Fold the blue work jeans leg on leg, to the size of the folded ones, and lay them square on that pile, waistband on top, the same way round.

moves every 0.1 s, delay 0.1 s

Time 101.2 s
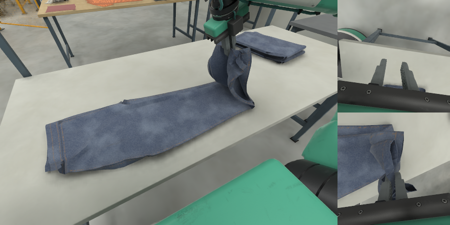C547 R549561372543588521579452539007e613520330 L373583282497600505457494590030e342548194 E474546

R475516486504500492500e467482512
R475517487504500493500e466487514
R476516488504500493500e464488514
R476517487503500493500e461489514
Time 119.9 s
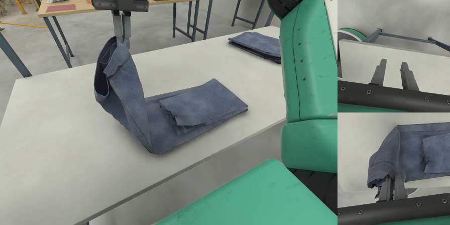C547 R472547350488599494589513544005e568515349 L373584282498600505457494590030e343548193 E474546

hold
R506496502499501502500
R511494504498501503500
R517492508498501504500
R522491510498501505500
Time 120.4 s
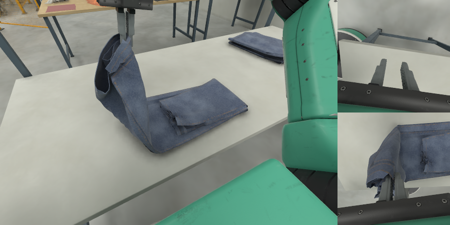C547 R474546352485599492589516543005e570516349 L373584282498600505457494590030e343548193 E474546

R528490513497500506500
R532490515496500506500e532511496
R534492516496500507500
R533493516497500507500
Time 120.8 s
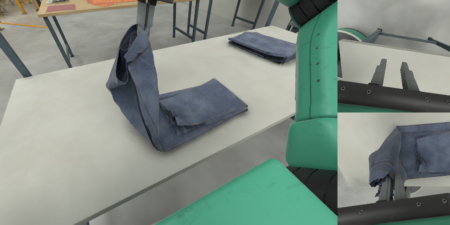C547 R487542358476596488587527542005e585521347 L373584282498600505457494590030e343548193 E474546

R533496516497500507500
R533498516496500508500
R534502515496500508500
R533505515496500507500
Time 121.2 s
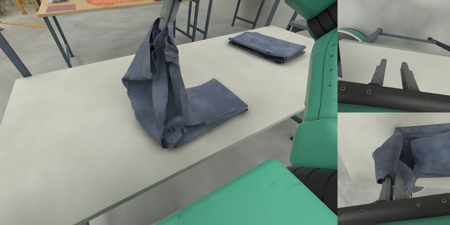C547 R499541364467593483584537540005e595527345 L373583282498600505457494590030e342548193 E474546

R532509515496500507500
R530511515496500507500e527519490
R530514515497500507500
R529515514497500507500
